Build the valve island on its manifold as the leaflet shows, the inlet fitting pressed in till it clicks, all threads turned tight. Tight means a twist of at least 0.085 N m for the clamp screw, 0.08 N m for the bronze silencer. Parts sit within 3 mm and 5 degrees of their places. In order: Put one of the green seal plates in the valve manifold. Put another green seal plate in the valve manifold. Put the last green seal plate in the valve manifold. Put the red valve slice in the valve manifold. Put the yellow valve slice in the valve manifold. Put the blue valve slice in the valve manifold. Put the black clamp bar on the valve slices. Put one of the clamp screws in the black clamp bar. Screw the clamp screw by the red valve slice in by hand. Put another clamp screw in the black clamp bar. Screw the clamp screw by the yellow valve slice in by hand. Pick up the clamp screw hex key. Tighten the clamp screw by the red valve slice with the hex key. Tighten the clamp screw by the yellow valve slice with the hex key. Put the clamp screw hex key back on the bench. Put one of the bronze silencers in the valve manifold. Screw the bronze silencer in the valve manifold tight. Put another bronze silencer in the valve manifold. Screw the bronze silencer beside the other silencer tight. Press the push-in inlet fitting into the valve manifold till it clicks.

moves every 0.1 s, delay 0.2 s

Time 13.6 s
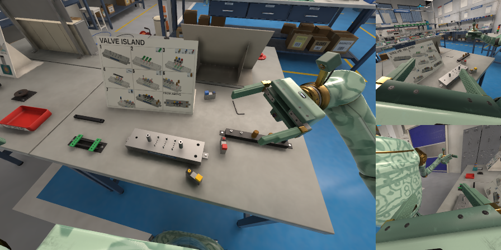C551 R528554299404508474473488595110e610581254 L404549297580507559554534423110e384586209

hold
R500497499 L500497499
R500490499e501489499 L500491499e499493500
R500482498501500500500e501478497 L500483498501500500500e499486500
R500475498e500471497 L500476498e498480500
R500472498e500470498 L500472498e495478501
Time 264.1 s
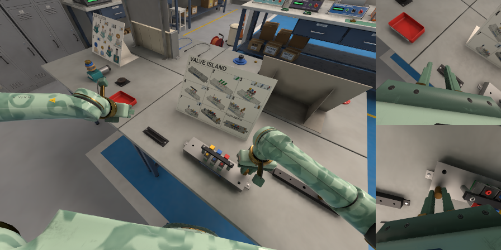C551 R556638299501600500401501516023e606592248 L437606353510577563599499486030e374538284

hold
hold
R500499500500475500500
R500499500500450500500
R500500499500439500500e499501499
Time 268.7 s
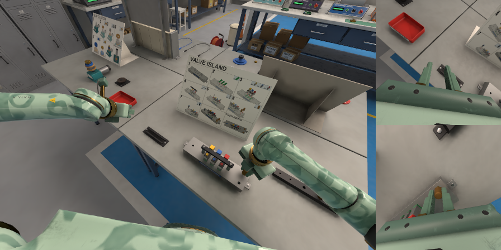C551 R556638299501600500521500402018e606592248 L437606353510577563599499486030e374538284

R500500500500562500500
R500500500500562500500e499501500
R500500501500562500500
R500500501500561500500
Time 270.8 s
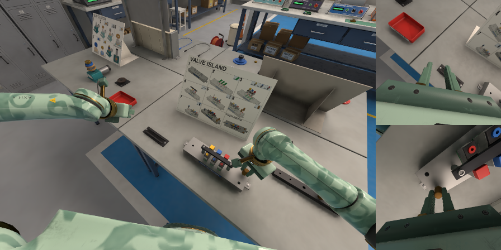C551 R556638299500600500449500586028e606592248 L437607353510577563599499486030e374538284

R500491499
R501475499
R512467496500495500506
R531471490500488500500e527479489
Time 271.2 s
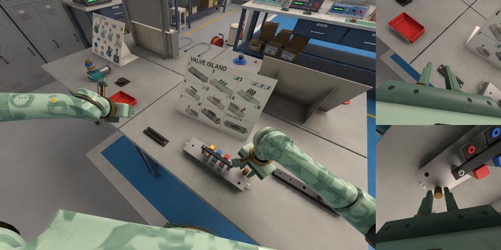C551 R556636299501600500449500586028e607589249 L437606353510577563599499486030e374538284

R548481484499481500500e532480470
R559491480499477500500e533479456
R564497479500475500500e532475450
R564500479500475500500e528471450
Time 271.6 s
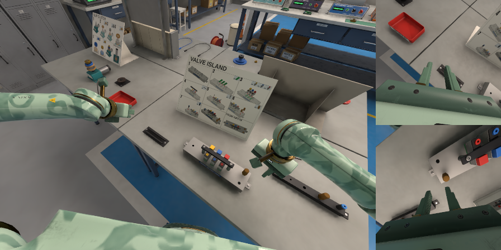C551 R573625293500600500430500572034e620581239 L437606353510577563599499485030e374538284

R564500479500475499500e524465454
R565500478500475499500e522456457
R559500480500477499500e518453466
R551500483500480499500
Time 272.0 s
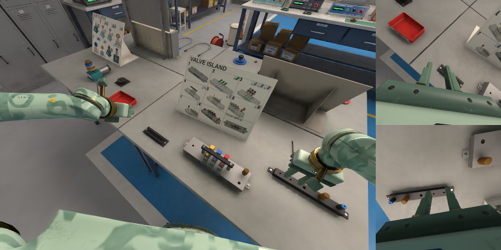C551 R596625285500600500412500547034e630566219 L437606353510577563599499485030e374538284

R545501485500482500500e514435492
R535505489500485500500e510438505
R524509494500489499500e504463509
R513509496e501489504
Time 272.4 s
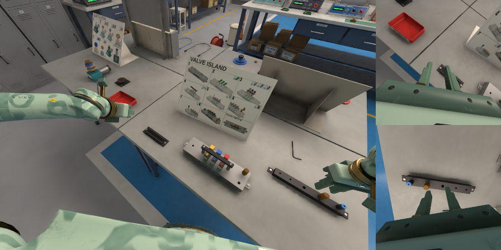C551 R618626278500600499402500520034e636542214 L437606353510577563599499486030e374537284

Re500498501
R501501499500500500500
hold
hold
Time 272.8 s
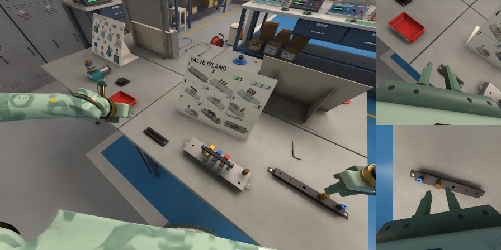C551 R622629277501600499401501514034e636539215 L437606353510577563599499486030e374538284

R500509499
R500517498
R500522498
R500520499
R499518500
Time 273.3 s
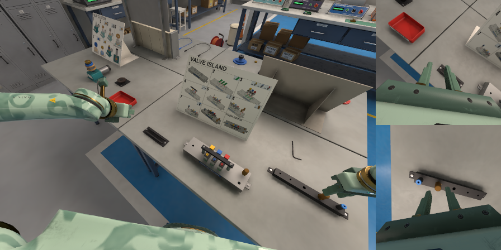C551 R622633276500600499401500514034e634551212 L437606353510577563599499486030e374538284

R499513500
hold
hold
R500500500
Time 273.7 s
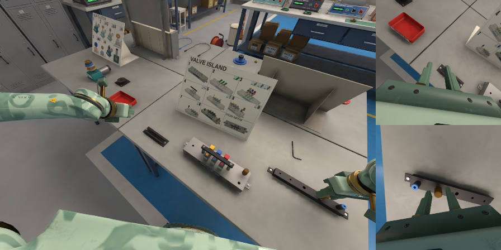C551 R622640276500600499401500514034e632558211 L437606353510577563599499486030e374538284

hold
R500500500500500500466
hold
hold
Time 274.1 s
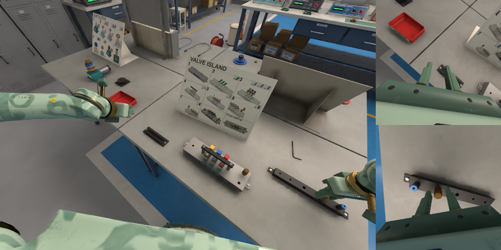C551 R622641276501600499401501514034e632558211 L437606353510577563599499486030e374538284

hold
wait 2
R500497499
R500488499
R500478500
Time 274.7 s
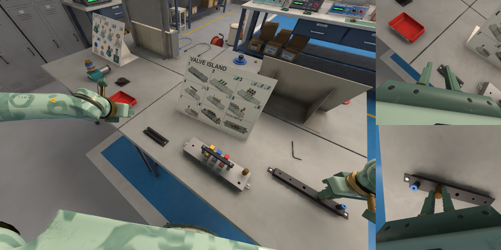C551 R622640276500600499401501514018e632557211 L437606353510577563599499486030e374538284

R500471500
R499469500
R499468501
R499464501
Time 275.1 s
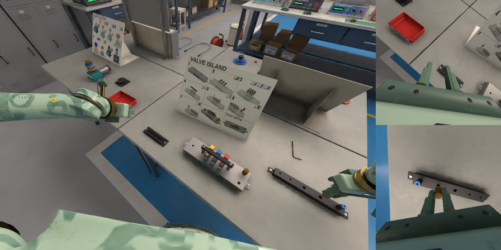C551 R622631277501600499401501514018e636539215 L437606353510577563599499486030e374538284

R501460500
R501466498
R501476498
R500488499
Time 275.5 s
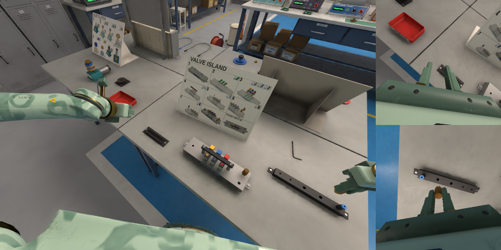C551 R622616277501600499401501514018e634516220 L437606353510577563599499486030e374538284

hold
hold
R500499500
hold
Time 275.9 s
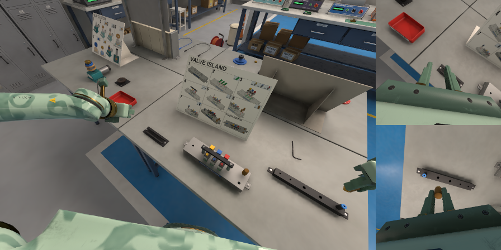C551 R622612276500600499401501514018e633513220 L437606353510577563599499486030e374538284

B499505500
B498513501
B496523501
B494532501
B492540501
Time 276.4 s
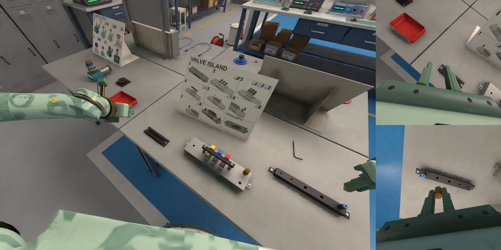C551 R622612276500600499401500514018e630513220 L437606353510577563599499486030e371538284

B491546501
B491549501
B491549501
B491547501
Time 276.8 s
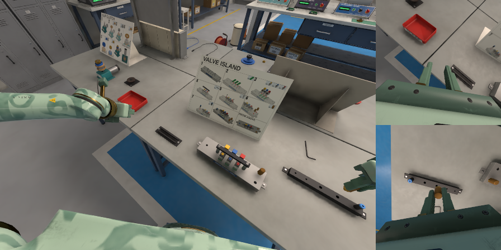C551 R622612276500600499401501514018e633513220 L437606353510577563599499486030e374538284

B491543501
B493537501
B495529501
B497519501
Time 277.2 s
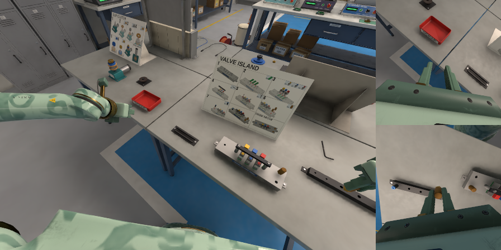C551 R622612276501600499401501514018e631513220 L437606353510577563599499486030e372538284

hold
hold
hold
hold
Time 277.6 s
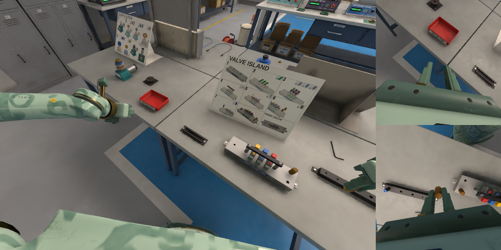C551 R622612276501600499401501514018e633513220 L437606353510577563599499485030e374538284

hold
hold
hold
R499503498500486500500
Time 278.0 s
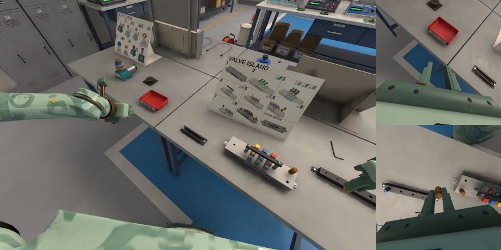C551 R622612276501600499401501514018e633513220 L437606353510577563599499486030e374538284

R497505497501470501500
R495508496501456502500
R494510495501448502500
R493511495501444501500
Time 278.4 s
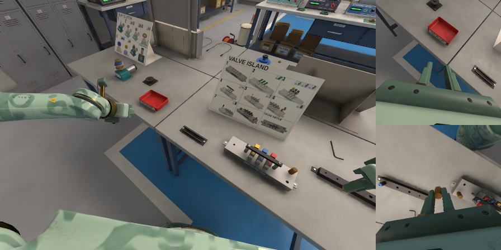C551 R621613276499600500401499486018e634516218 L437606353510577563599499486030e374538284

R492510497501443501500
R491510499501443501500
R489510501502443501500
R488510503502442501500
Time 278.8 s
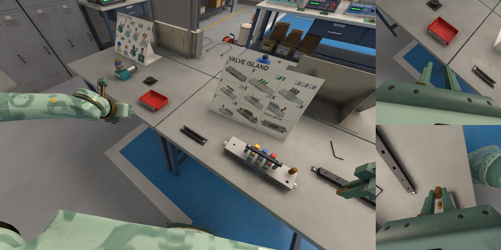C551 R618619274497600499450497413018e635524216 L437606353510577563599499486030e374538284

R486509505502443501500
R485508506502443501500
R484507508503442501500
R484506509502442501500
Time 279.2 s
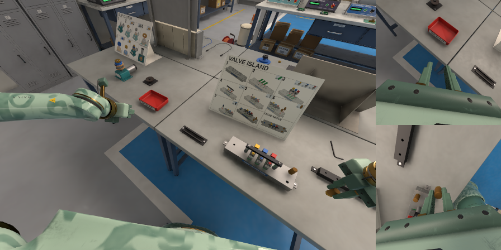C551 R613622276496600498520499402018e636537215 L437606353510577563599499486030e374538284

R484505510501443500500
R484504511501443500500
R484503512502443499500
R484502514502443499500
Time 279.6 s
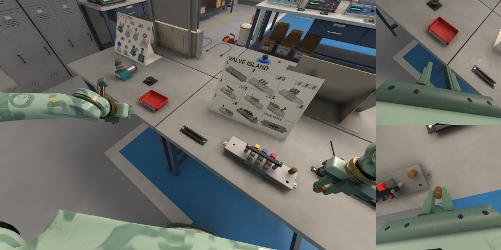C551 R606625281497600496591501459018e633556217 L437606353510577563599499486030e374538284

R484501515502443499500
R484502515503445499500
R485505513503449500500
R490511509502464500500e489521506
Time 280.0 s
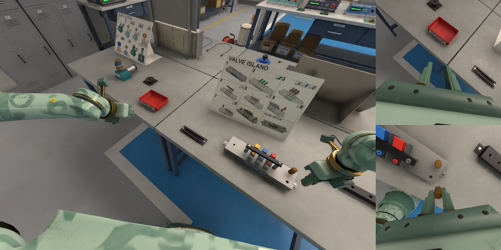C551 R599626287501600498592500538018e629568223 L437606353510577563599499486030e374538284

R495515505501481500500
R498511501501493500500
hold
hold
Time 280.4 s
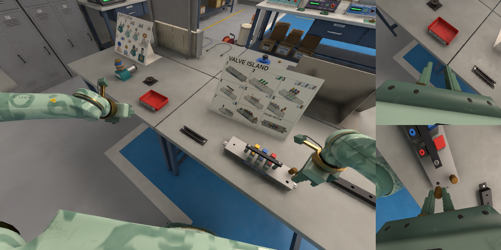C551 R596631290501600499573500568018e626575224 L437607353510577563599499486030e374538284

hold
R499503500
R499507500499500500500
R499509500
